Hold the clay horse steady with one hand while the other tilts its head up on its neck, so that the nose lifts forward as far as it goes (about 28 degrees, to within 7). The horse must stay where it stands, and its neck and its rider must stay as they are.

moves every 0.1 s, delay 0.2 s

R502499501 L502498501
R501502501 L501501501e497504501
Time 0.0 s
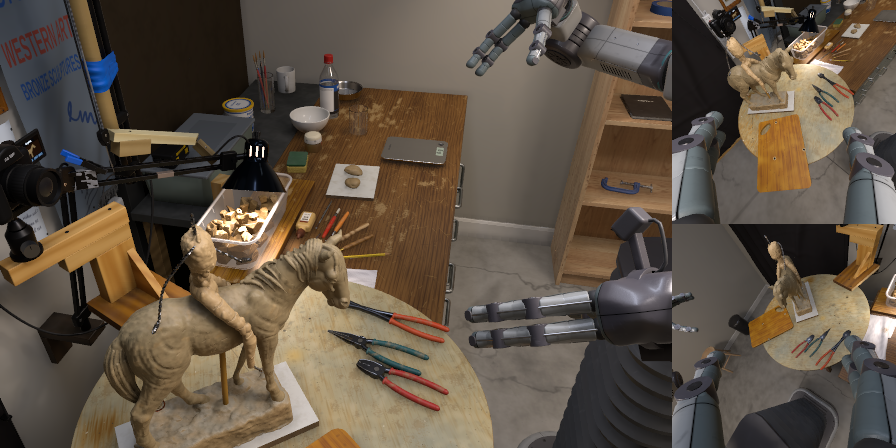C535 R571579477446567448465538585126t500425646i512574647m488574647e635600571 L552598350444562555582532547126t500575645i512426647m488426647e641634298

R501508501e497511499 L501508501e493514504
R500517501e495521500 L500516501e490525506
R499523501e494526501 L500523501e489531507
R500526502e494528501 L500526501e491534507
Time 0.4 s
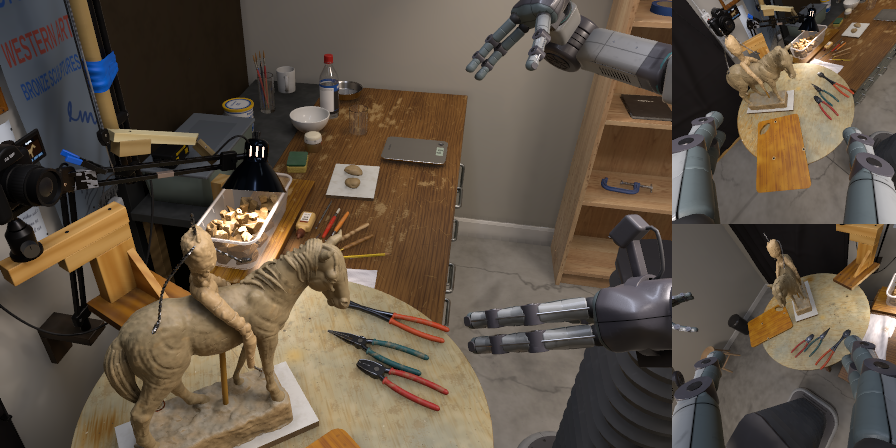C535 R571582477446567448465538585126t500425646i512574647m488574647e635602571 L552602350444562555582532547126t500575645i512426647m488426647e640637299

R501525501e494528502 L501525501e491532507
R503522501e493525501 L502520501e491528505
R503518501500500500500e492523501 L503517501e491525504
R503518501e492523501 L503518501e491525504
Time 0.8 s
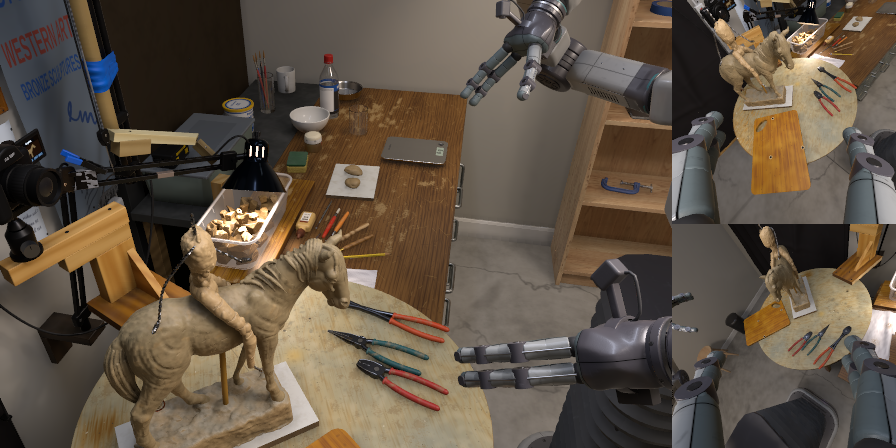C535 R570594477446567448465538585126t500425646i512574647m488574647e632614572 L551614350444563555582532547126t500575645i512426647m488426647e636651303

R503515500e490521500 L503515501e489523503
R504506500e490514499 L503507500e488516501
L503500500e492507501
R503496500500500501500
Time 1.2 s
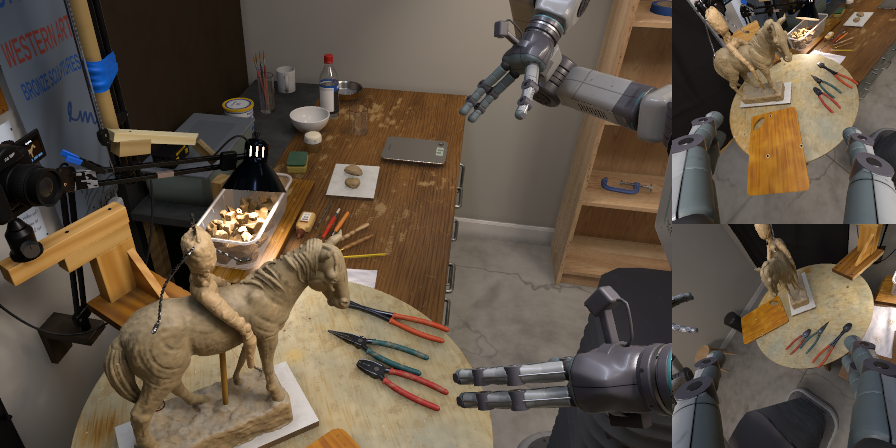C535 R571601477447567448465538585126t500425646i512574647m488574647e629623572 L552621351444562555582532547126t500575645i512426647m488426647e632663304

hold
R502501501
R500501502
R497503499500501500500t500505500i500495500m500495500 L494503500500499500500t500495500i500505500m500505500
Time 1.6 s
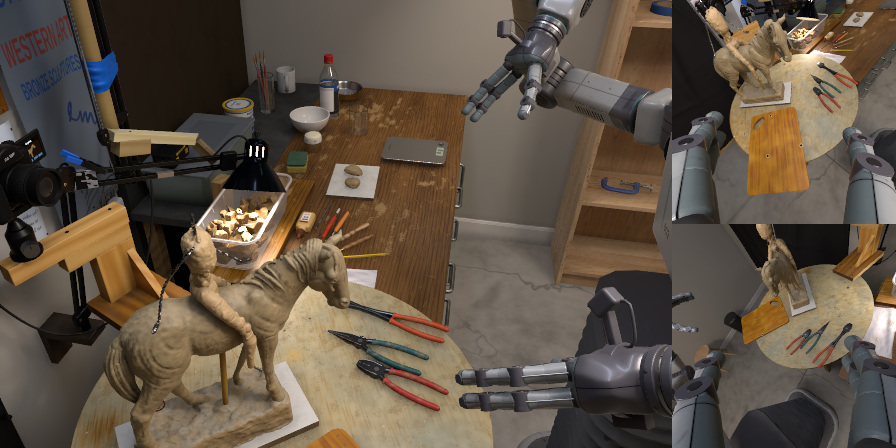C535 R572600477446566448465538585126t500425646i512574647m488574647e627624572 L552621350444562555582532547126t500575645i512426647m488426647e630665305

R492506491501502502500t500510500i500490500m500490500 L484507497501498500500t500489500i500511500m500511500
R487510483502503503500t500511500i500489500m500489500 L472512495503496500500t500488500i500512500m500512500
R482513476503504504500t500510499i500489499m500489499 L461518496504494501500t500490500i500511500m500511500
R479515471504505505500t500508500i500489500m500489500 L454521498504493501500t500493500i500511500m500511500
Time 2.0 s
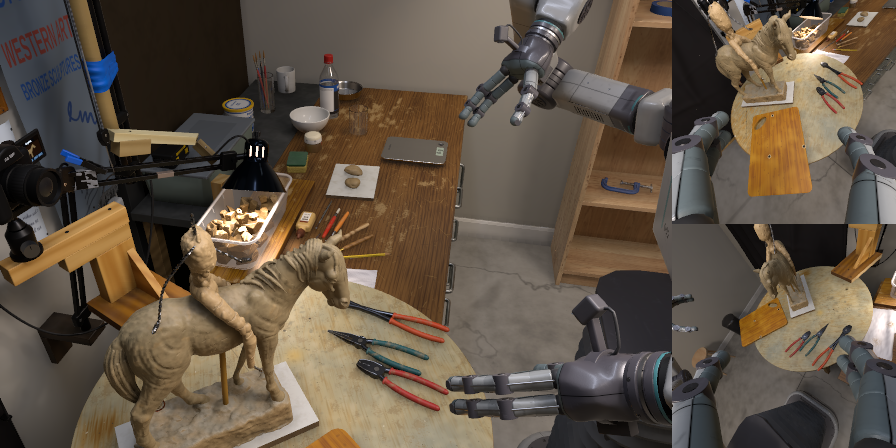C535 R569603474444566450466536587116t500433646i512566647m488566647e626624571 L547623349443562554581531549115t500567646i512434647m488434647e630665305

R479516471503506505500t500506500i500489500m500489500 L453520501504494501500t500495500i500511500m500511500
R479516471503506505500t500505500i500488500m500488500 L453519505504494501500t500495500i500511500m500511500
R480515472503505505500t500506500i500496500m500496500 L454518508504493501500t500494500i500504500m500504500
R481515472503505505500t500507500i500496500m500496500 L454518510504493501500t500492500i500504500m500504500
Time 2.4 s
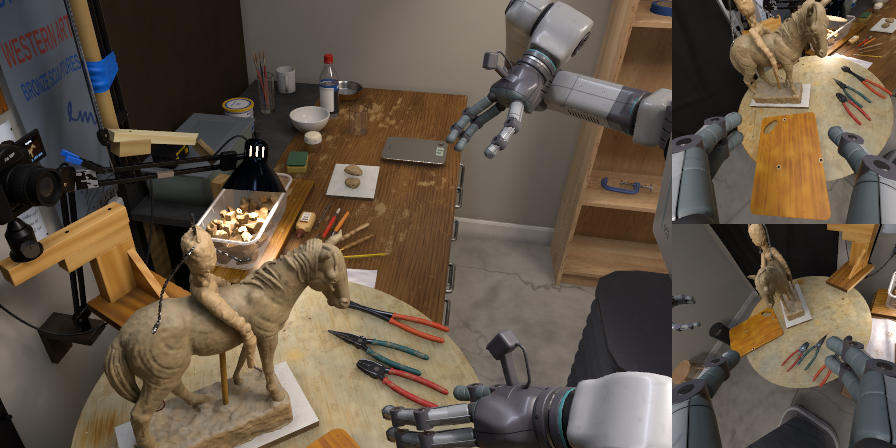C535 R559610461436564458471530591092t500443646i512552647m488552647e617623564 L526632349438558553576528558093t500558646i512448647m488448647e628665305

R480515471503505505500t500508500i500497500m500497500 L453518512504494501500t500496500i500500499m500500499
R479515471503505505500t500503500i500494500m500494500 L454518514504494501500t500496500i500508500m500508500e477495505
R479516471503505505500t500498500i500499500m500499500 L454518515504494501500t500501500i500501500m500501500e474498509
R479516472503505505500t500502500i500499500m500499500 L455517517504494502500t500497499e472501513
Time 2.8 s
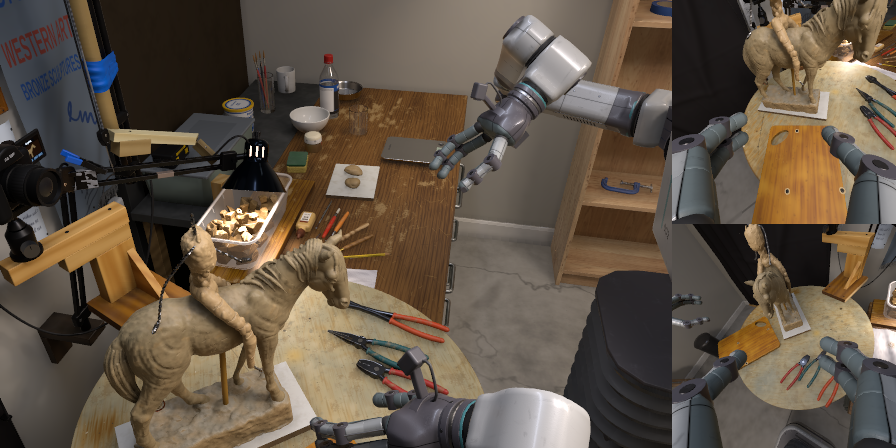C535 R549617448429562467476523594078t500451646i512546647m488546647e607621553 L505641353433555550570524567081t500551646i512452646m488452646e622661305

R479515473503505505500t500507500i500494500m500494500 L456516519504494502500t500488500i500508500m500508500e470504518
R479516474503505505500t500520498i500485498m500485498 L457517521504495501500t500497500i500499500m500499500e468507524
R478516475503505505500t500500499i500501500m500501500 L457516522503495501500t500501500e467509528
R476517475503505505500t500495500 L457517524503494501500e467509531
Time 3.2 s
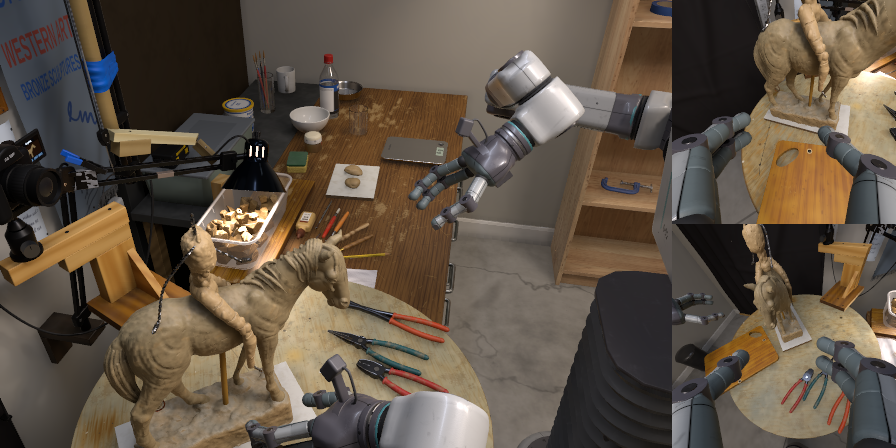C535 R539625436422558475482517597069t500455646i512542647m488542647e599620540 L485650360429552548564521574069t500544646i512458647m488458647e610661310

R475517477503505505500 L458517525504494501500e469508533
R475516478503505505500t500497500i500504500m500504500 L459515527504494501500e470506535
R476517481503504505500 L462515526503495501500e472504535
R478515486502503503500 L469512524502496501500
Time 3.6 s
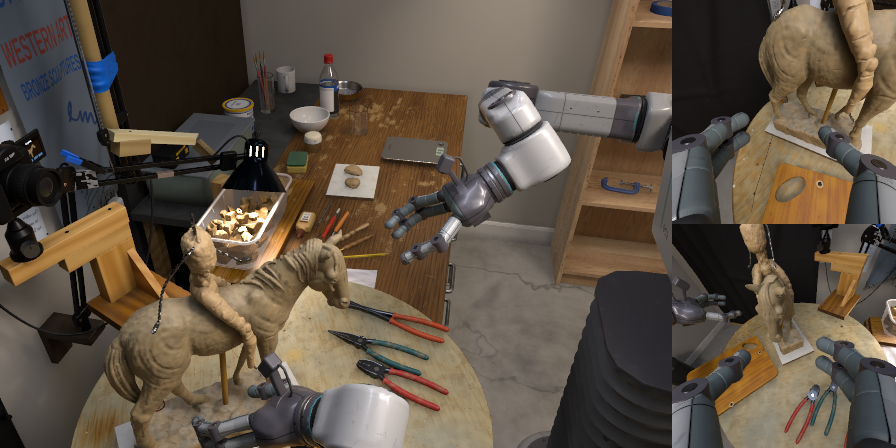C535 R527633425417553485489511599072t500454646i512544647m488544647e594620527 L465658369425549544558517579076t500547646i512454647m488454647e596664322

R483510491 L477508520
R490505495500500501500 L486504513
R497502499 L495500507
R501500500
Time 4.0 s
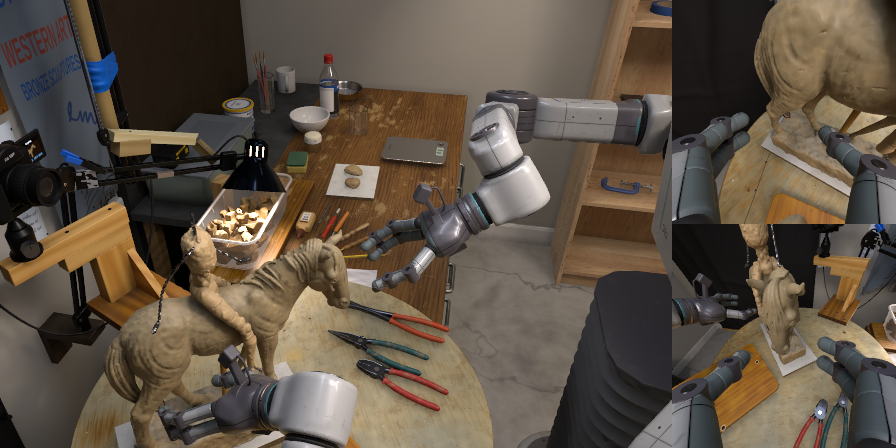C535 R518639419415551489492508599074t500454645i512545647m488545647e591621517 L452664378423548542555515582076t500547646i512454647m488454647e586665335

L502498500
hold
hold
hold
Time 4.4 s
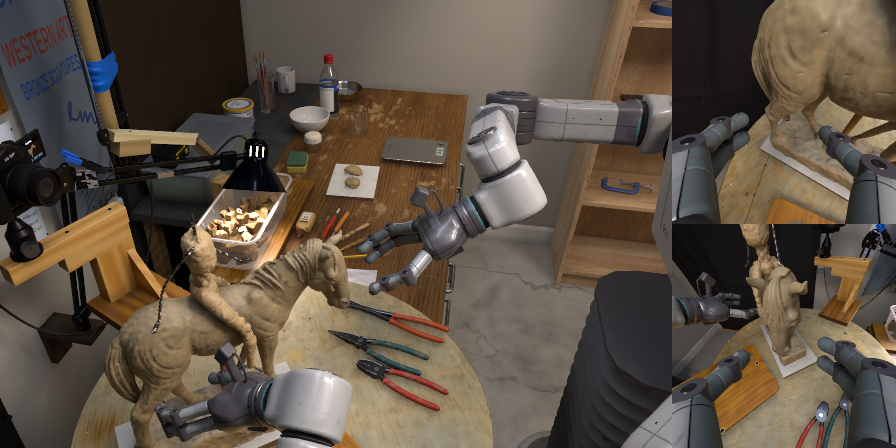C535 R517639419414550489492508599074t500454645i512545647m488545647e591621516 L451664379423547542555516582076t500547646i512454647m488454647e585665336

R502497502 L502496501
R503497502
hold
L502498501
hold
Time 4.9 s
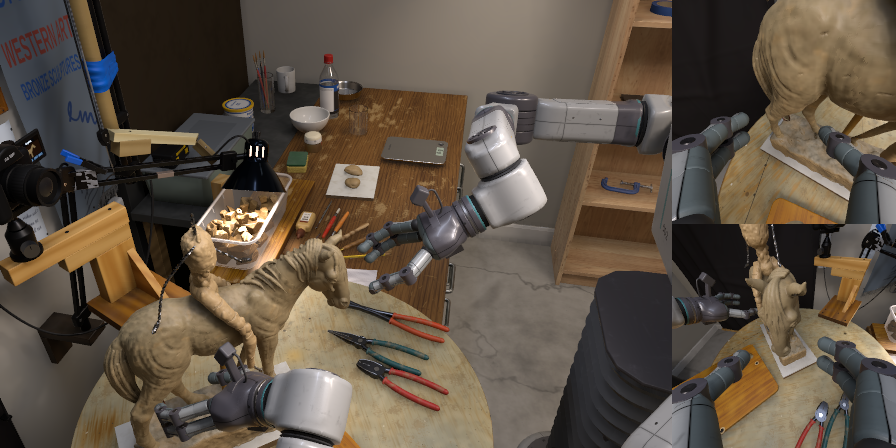C535 R517639419414550489492508599074t500454645i512545647m488545647e591621516 L451664379423547542554516582076t500547646i512454647m488454647e585664336

Rt500502500i500498500m500498500 L501498501t500498500i500501500m500501500
R497501500t500505500i500495500m500495500 L497501504t500495500i500505500m500505500
R491504499t500505500 L491504507
R486507499t500505500i500495500m500495500 L487507509t500496500i500505500m500505500
R484508500t500505500i500495500m500495500 L485507510t500496500i500505500m500505500
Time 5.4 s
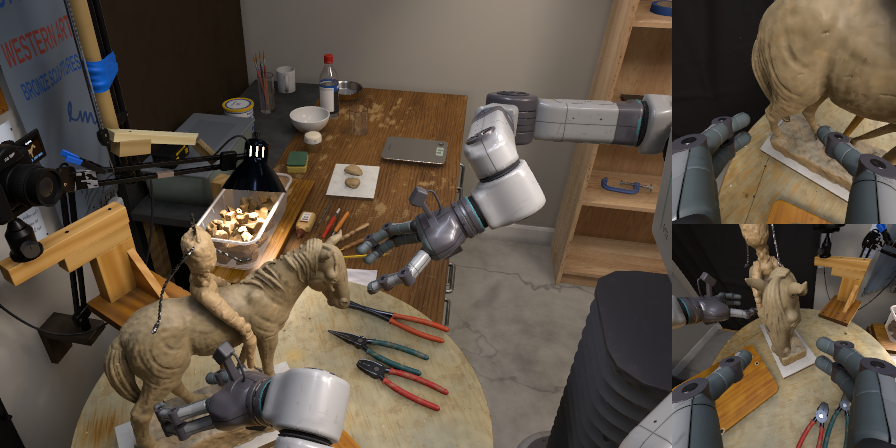C535 R516640419414550489492508599068t500457645i512542647m488542647e591621516 L450665380423547542555516582071t500544646i512456647m488456647e585664337

R484507500t500505500i500495500m500495500 L485507510t500496500i500505500m500505500
R486506499t500505500i500495500m500495500 L487506510t500495500i500505500m500505500
R488506499t500505500i500495500m500495500 L488506508t500495500i500505500m500505500
R490505499500500501500t500505500i500495500m500495500 L490505507t500495500i500505500m500505500
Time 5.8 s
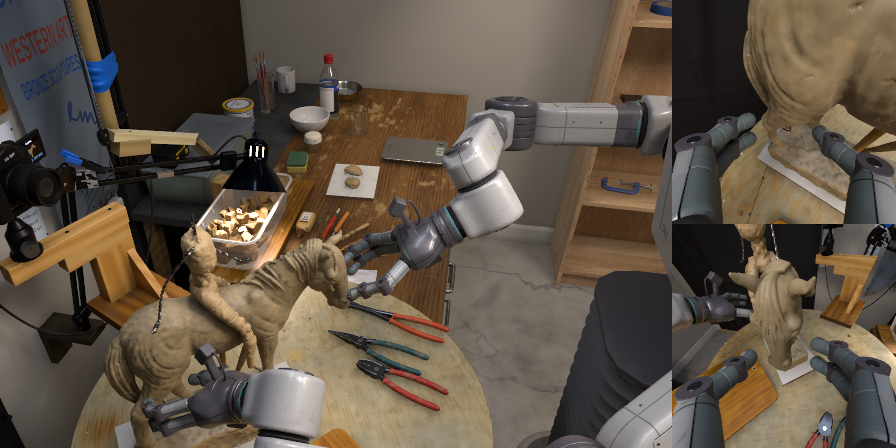C535 R508644418414551489492508599057t500462645i512536647m488536647e591623513 L443669383423547542555515582061t500540646i512462647m488462647e580662343

R492504500t500505500i500495500m500495500 L493503506t500495500i500505500m500505500
R494503500t500505500i500495500m500495500 L495502505t500495500i500505500m500505500
R496502500t500505500i500495500m500495500 L497500503t500495500i500505500m500505500
R498501500t500505500i500495500m500495500 L498500503t500495500i500505500m500505500
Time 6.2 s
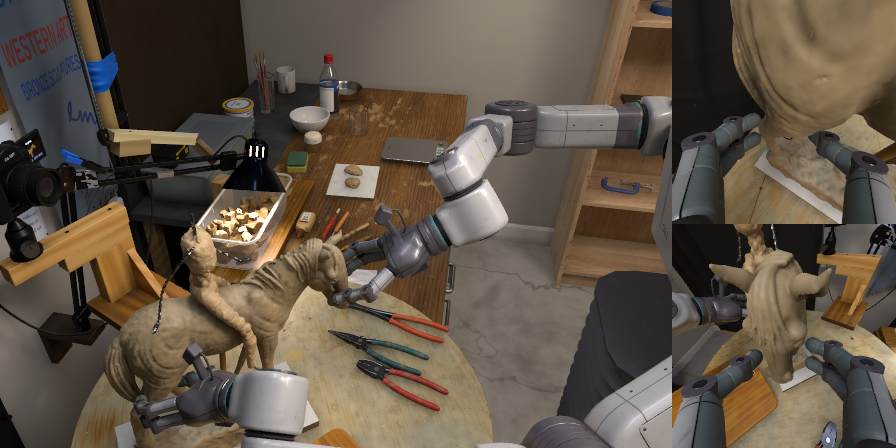C535 R503647417414550489492508599045t500468645i512531647m488531647e591624511 L438672386423547542555515582049t500534646i512468647m488468647e576660349

R499500501t500499500i500495500m500495500 L499500502t500494500i500505500m500505500
R500499501i500498500m500495500 L500499502t500494500i500501500m500505500
Ri500500499m500495500 Lt500494500m500505500
Rm500495500 Lt500499500m500505500
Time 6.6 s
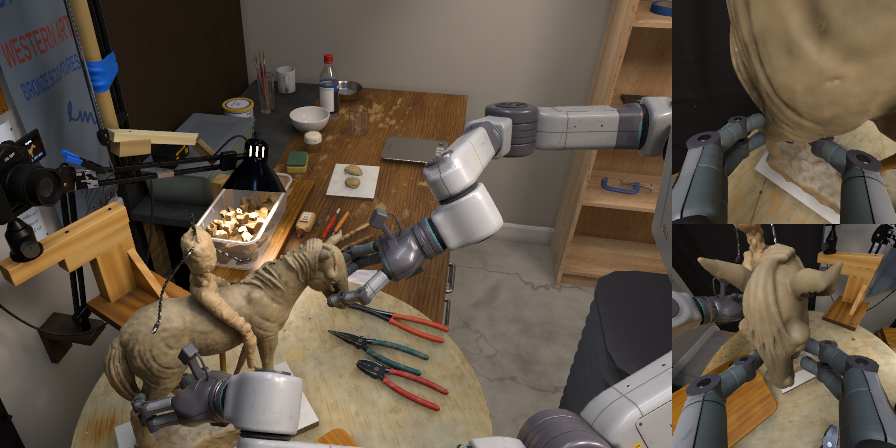C535 R502648417414550489492508599037t500471646i512526647m488525647e591625510 L436673387423547542554516582038t500527646i512472647m488473647e575659351

Rm500495500 Lm500505500
Rm500495500 Lt500496499i500502499m500502499
R501498501i500501501m500494500 Lt500489497i500507498m500506498
Rt500505499i500498500m500496499 Lt500482494i500512497m500511496
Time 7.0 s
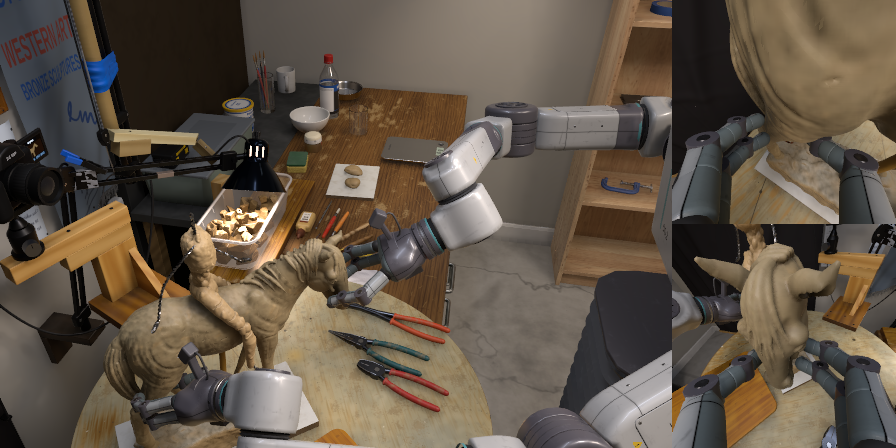C535 R502648417414550489492508599036t500469645i512527646m488519647e591625510 L436673387423547542554516582035t500526646i512471647m488477647e575659351

Rt500511497i500492498m500492496 L502498501501500500500t500481493i500514497m500514496
Rt500511497 Lm500514495
Rt500509498i500494499 Lm500515495
R502497500t500510498i500493499m500491497 L502498501500501500500
hold
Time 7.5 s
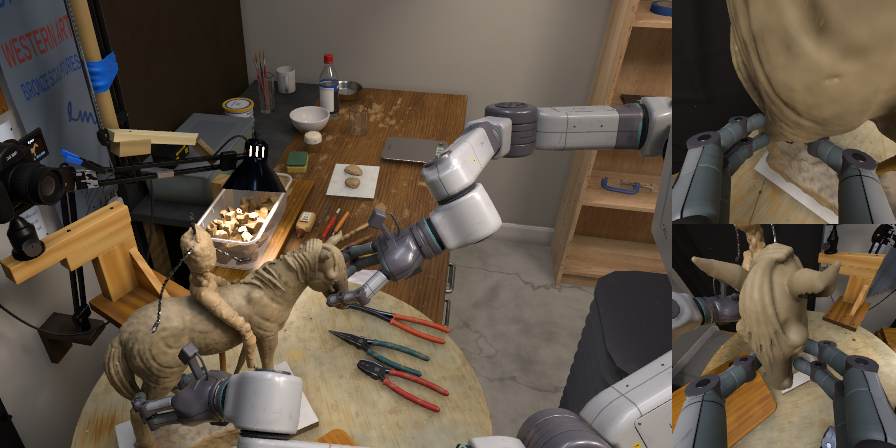C535 R502648417414550489492508599032t500472645i512525646m488518646e591625510 L436673387422547542554515583032t500523645i512473646m488477647e575659351

Rt500511497i500491498m500489497
R502498500t500513496i500490497m500487496
Rt500515496i500488497m500486496
R503497500500500499500t500516495m500485495
R504496500500500495500
R505495500499499492500
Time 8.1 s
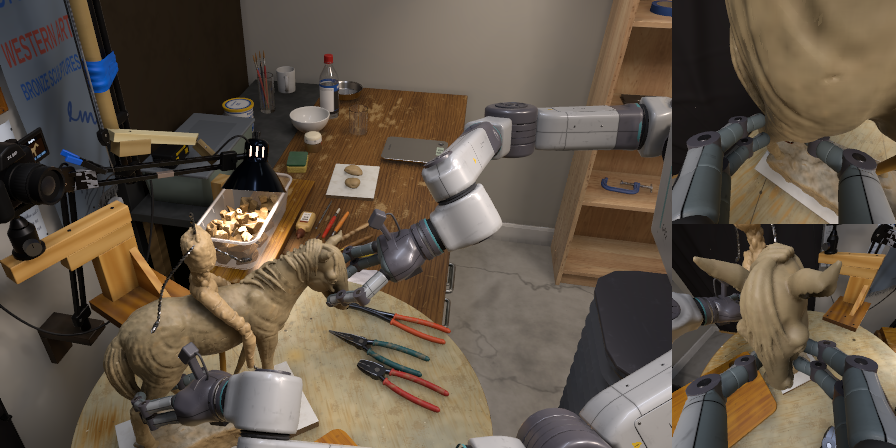C535 R502648417414550490492508599031t500473645i512524646m488518647e591625510 L436673387422547542554516582032t500523645i512472646m488477647e575659351

R508493500499499488500
R510491500499500485500
R510490500499500484500
R510489500498499484500
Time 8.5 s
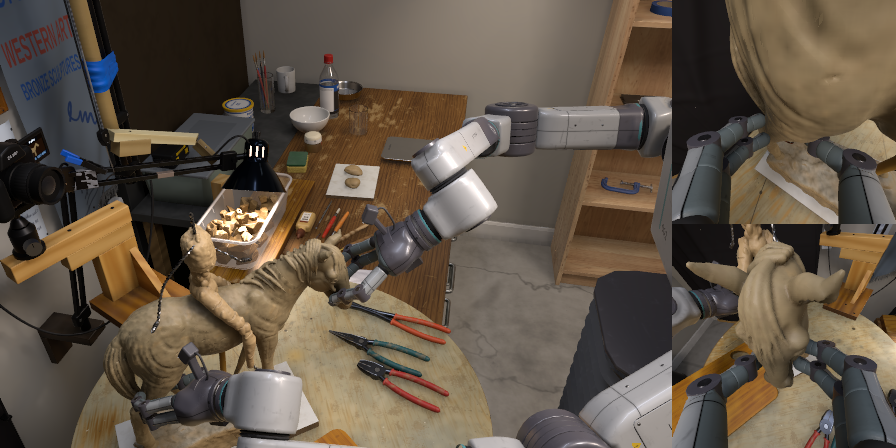C535 R503647417422562490494509599030t500473645i512524646m488518647e590623508 L436673387422547542554516582031t500524645i512473646m488477646e575660351

R510488500498499483500
R509488500499499484500
R508489500499499486500
R507490500499499488500
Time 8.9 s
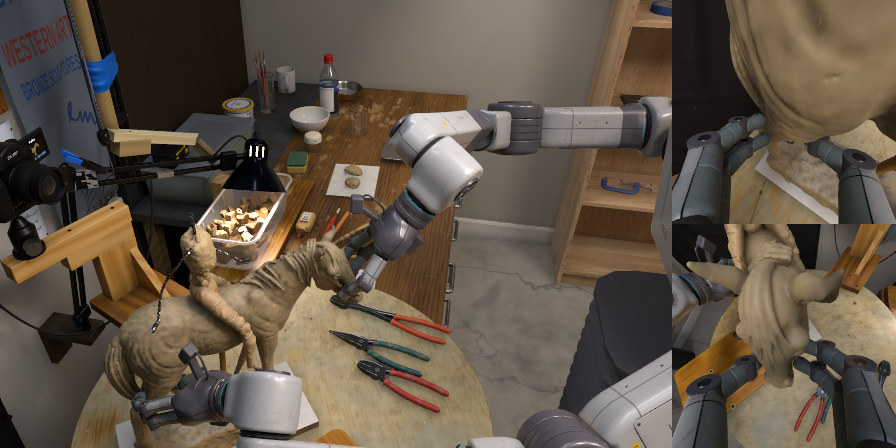C535 R506644417439579489496512599030t500473645i512524646m488518647e590620503 L436673387422547542554516582031t500524645i512473646m488477646e575660351

R506491501499500490500
R506492501499500493500
hold
R505494501499499499500
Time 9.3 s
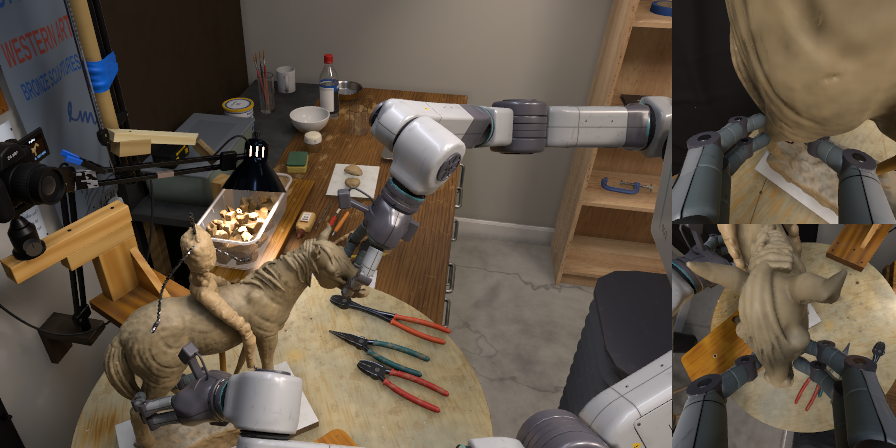C535 R507643417453588488499513599030t500473645i512524646m488518647e590617496 L436673387422547542554516582031t500524645i512473646m488477646e575660351

hold
hold
R504496501500499503500t500510497i500493498m500491496 Lt500489497i500508499m500509498
R504497501500499505500t500502500i500499500m500498500 Lt500498500i500501500m500502500
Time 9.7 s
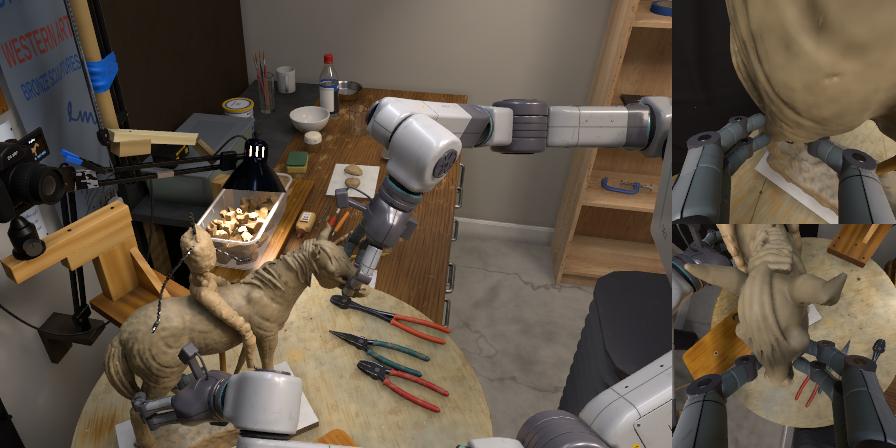C535 R507642417455588488499513599030t500473645i512524646m488518647e590616496 L436673387422547542554516582031t500524645i512473646m488477646e575660351

Rt500499500i500501500m500501500 Lt500501500i500499500m500499500
R503497501499500501500t500499500i500501500m500502500 Lt500501500i500499500m500498500
R503496500t500499500i500502500m500502500 L502497500t500502500i500499500m500497500
R504494501t500498500i500502500m500502500 L504496499t500502500i500498500m500497500
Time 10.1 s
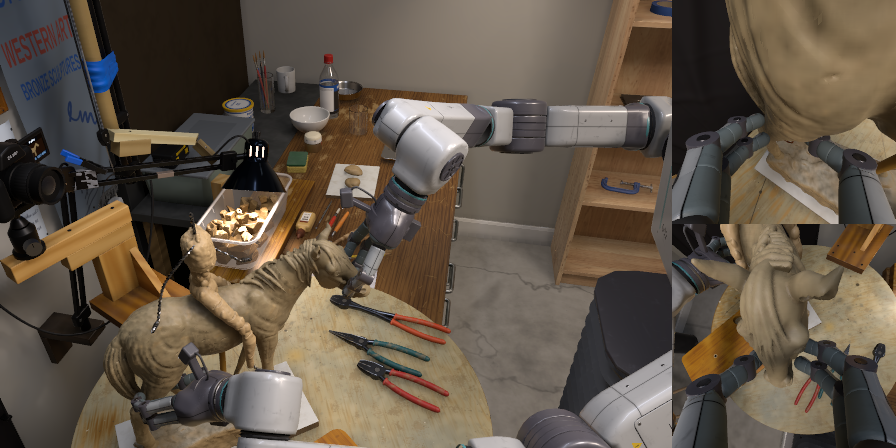C535 R508642417451586488498513599034t500471646i512525646m488519647e590617497 L436673387423547543555516582034t500525646i512471647m488477647e575660351

R507489502t500492499i500507499m500510499 L508493497t500509500i500492500m500492500
R510483504t500487500i500514500m500520499 L513490494t500515499i500488500m500487500
R516475505t500484500i500517500m500522499 L521486490t500518499i500484500m500483500e510508486
R520467506t500483500i500518500m500520499e501490504 L528482486t500517500i500483500m500482500e515510479
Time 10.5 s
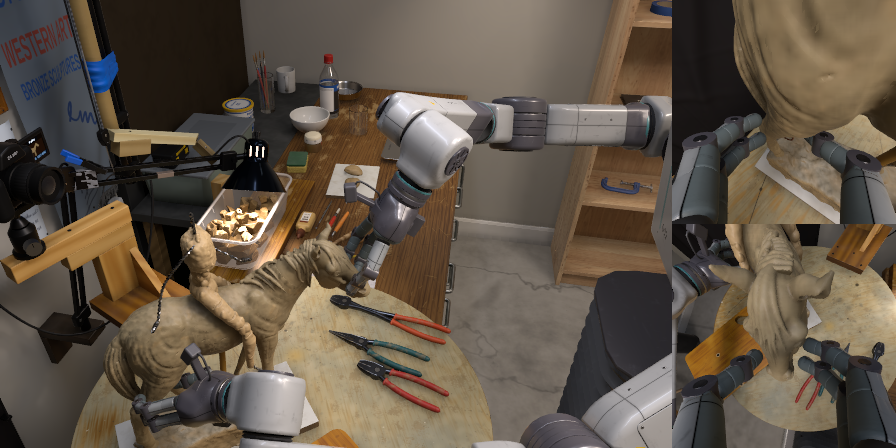C535 R509639417451586487498513599045t500466645i512530646m488526647e590616498 L438672386423547543555515582046t500531646i512466647m488471647e576660349

R523462506t500482500i500517500m500518500e501488504 L534478483t500517500i500482500m500481500e519509473
R523462506t500483500i500518500m500518500 L536477482t500517500i500482500m500482500
R520465506t500484500i500518500m500518500 L533478483t500519499i500482499m500482499
R517470506t500485500i500515500m500516500 L529481485t500518500i500486500m500483500
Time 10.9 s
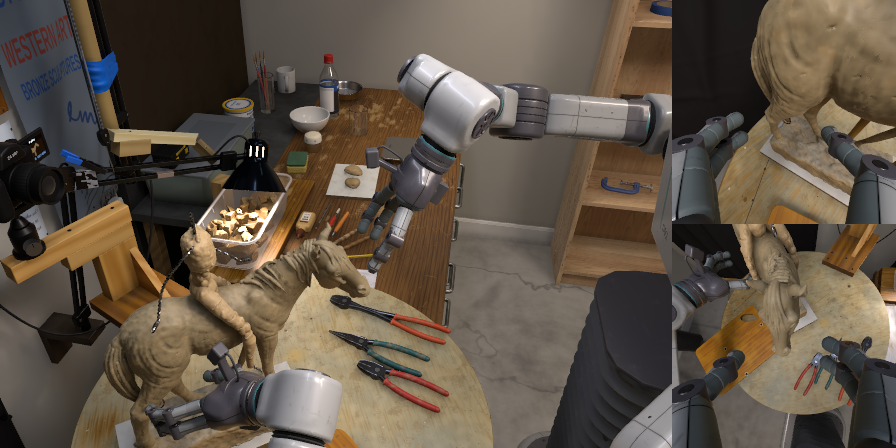C535 R518625419450586487498513599090t500444646i512552647m488551647e591612501 L450664379422547543554515582089t500553646i512445647m488449647e583664339

R512481504i500513500m500514500 L520487491t500513500i500490500m500487500
R508488502 L512492495t500507500i500495500m500492500
R504494502t500497500 L506495498
hold
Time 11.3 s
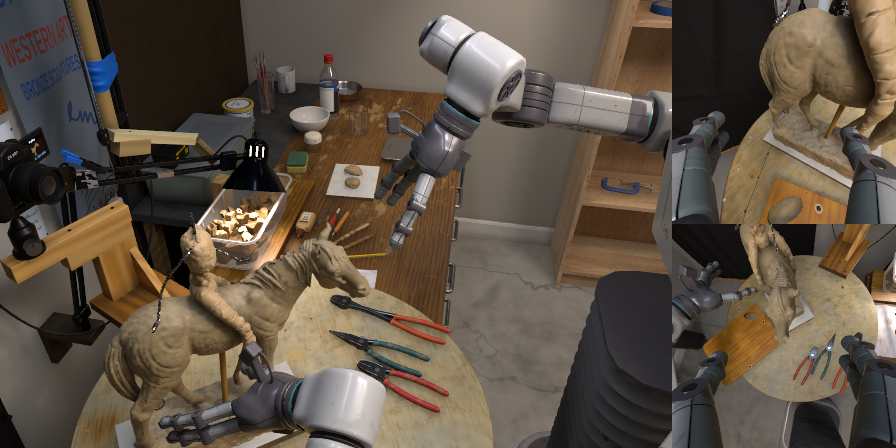C535 R524615420451586487498513599126t500427646i512572647m488572647e591606503 L461658374423547543555515582126t500574646i512427647m488428647e591665328

hold
hold
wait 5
L508495493
L516493483
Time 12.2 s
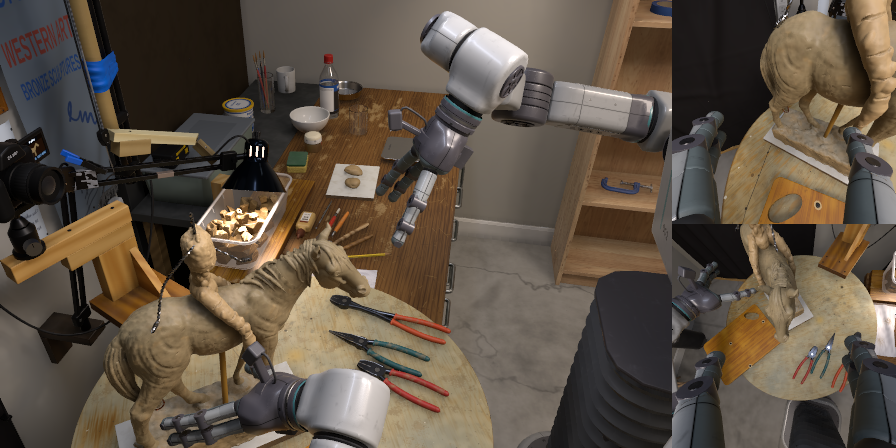C535 R524614421451586487498513599126t500425646i512574647m488574647e592605503 L461658373423547543555515582126t500575646i512426647m488426647e592665327

R502499501 L524491474e518500483
L528489470e521500480
L525489474e519498482
L519491480
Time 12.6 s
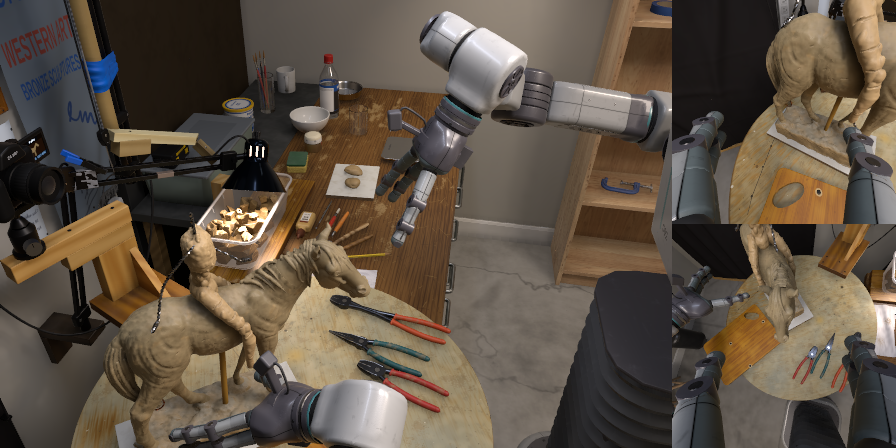C535 R524614421451586487498513599126t500425646i512574647m488574647e592605503 L467656366423547543555515582126t500575646i512426647m488426647e598664321

L512493488
L508496494
hold
hold
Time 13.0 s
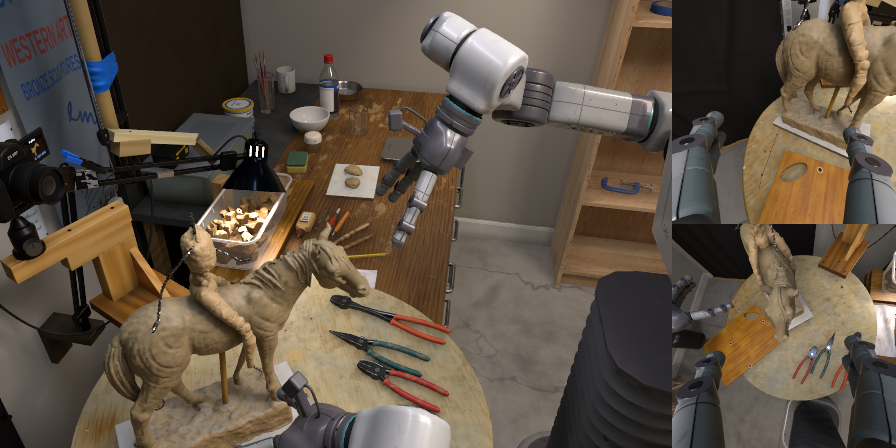C535 R524614421451586487498513599126t500425646i512574647m488574647e592605504 L476653357423547543555515582126t500575646i512426647m488426647e605663315

hold
hold
hold
hold
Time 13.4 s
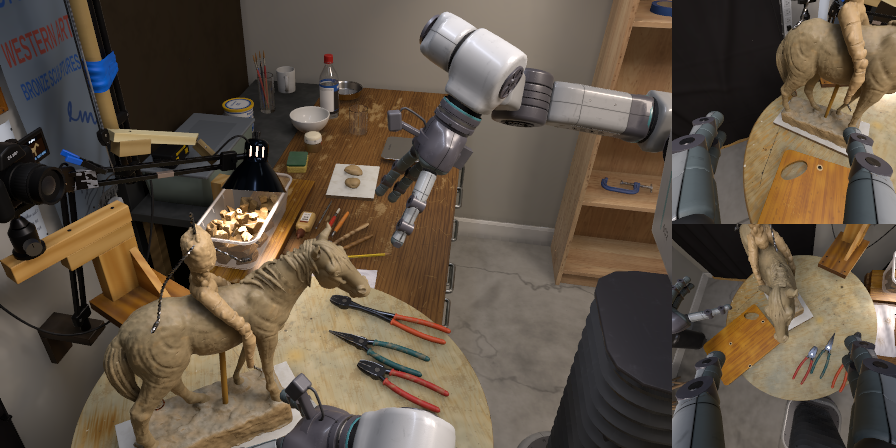C535 R524614421451586487498513599126t500425646i512574647m488574647e592605504 L476652356423547543555515582126t500575646i512426647m488426647e606663314

R502498501
L502498500
hold
hold
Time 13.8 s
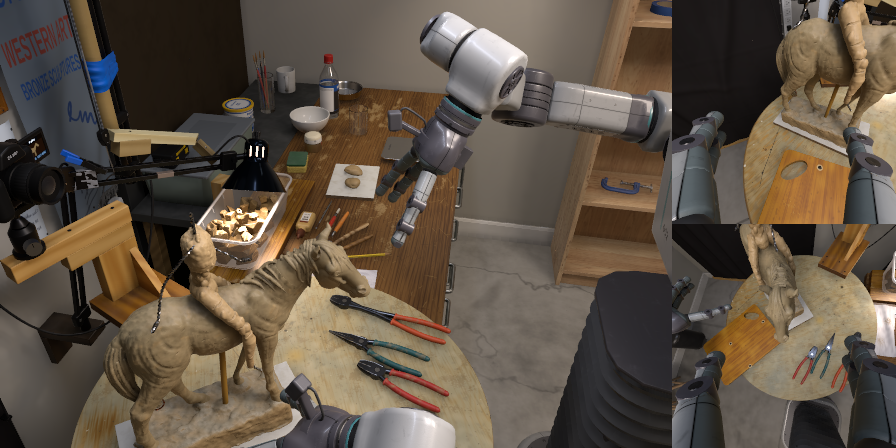C535 R524614421451586487498513599126t500425646i512574647m488574647e592605504 L476652356423547543555515582126t500575646i512426647m488426647e606663314

hold
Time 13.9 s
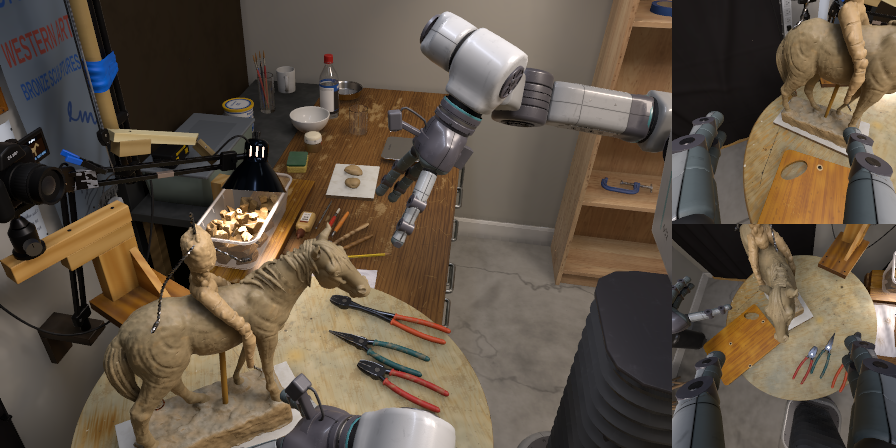C535 R524614421451586487498513599126t500425646i512574647m488574647e592605504 L476652356423547543555515582126t500575646i512426647m488426647e606663314

hold
hold
hold
hold
L501498501
done
